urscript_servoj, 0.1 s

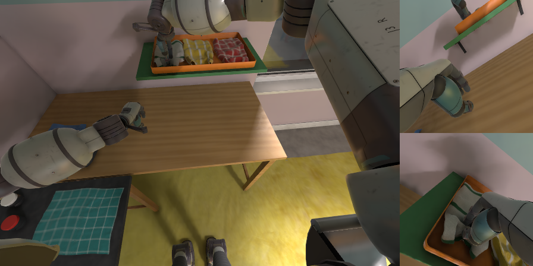R joints 110 12 -112 71 72 -58 70, 865 82 349, -1 0 -100, 100 0 -1, 1, tips 20 49 152, 30 70 154, 5 71 155. L joints 44 60 -60 124 5 -61 73, 625 235 180, 35 -1 -94, -94 0 -35, 25, tips 21 -35 153, 30 -81 154, 6 -81 154. Torso joints 560. Base. Head -6 54. Camera 111 -7 750, 58 -6 -81, -10 -100 0
servoj([1.9196, 0.2027, -1.9468, 1.2470, 1.2512, -1.0185, 1.2255]) # right
rq_move(252) # right
set_thumb([0.020, 0.049, 0.152]) # right
set_index([0.030, 0.070, 0.154]) # right
set_middle([0.005, 0.071, 0.155]) # right
servoj([0.7653, 1.0537, -1.0434, 2.1658, 0.0897, -1.0692, 1.2806]) # left
rq_move(200) # left
set_thumb([0.021, -0.035, 0.153]) # left
set_index([0.030, -0.081, 0.154]) # left
set_middle([0.006, -0.081, 0.154]) # left
set_torso([0.560])
set_base([0.000, 0.000, 0.0000])
set_head([-0.0988, 0.9511])

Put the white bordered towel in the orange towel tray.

servoj([1.9185, 0.2022, -1.9474, 1.2459, 1.2505, -1.0174, 1.2256]) # right
rq_move(241) # right
set_thumb([0.021, 0.043, 0.153]) # right
set_index([0.030, 0.072, 0.154]) # right
set_middle([0.006, 0.073, 0.155]) # right
servoj([0.7662, 1.0537, -1.0430, 2.1657, 0.0903, -1.0691, 1.2802]) # left
rq_move(201) # left
set_head([-0.0975, 0.9510])
